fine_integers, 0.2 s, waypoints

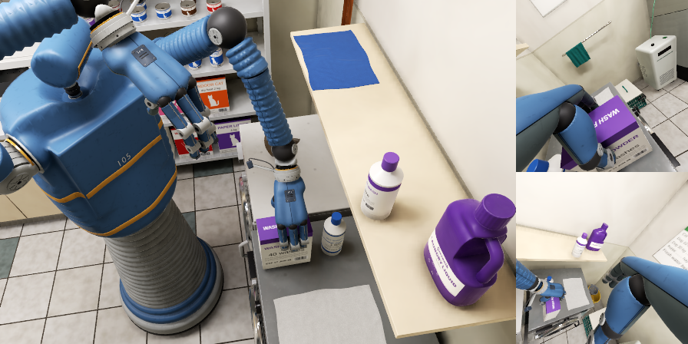R 510 7 1633, 0 0 -100, 100 0 0, 154, tips 26 -17 196, 37 167 199, 7 168 200, -22 168 194. L 676 196 1037, 0 0 -100, -71 71 0, 84, tips 28 -19 198, 37 -129 200, 7 -129 200, -22 -129 194. Camera 1086 -393 2253, -42 48 -77, 80 60 -5
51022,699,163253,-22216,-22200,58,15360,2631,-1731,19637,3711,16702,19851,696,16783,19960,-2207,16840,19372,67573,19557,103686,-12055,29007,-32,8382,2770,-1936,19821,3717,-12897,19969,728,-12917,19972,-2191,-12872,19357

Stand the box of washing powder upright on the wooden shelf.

50911,718,163306,-22223,-22206,22,15360,2630,-1731,19637,3712,16701,19851,695,16783,19960,-2208,16840,19372,67063,20110,108932,-12040,29011,-42,6927,2796,-4262,19572,3711,-11491,19848,741,-12155,19850,-2178,-12594,19371
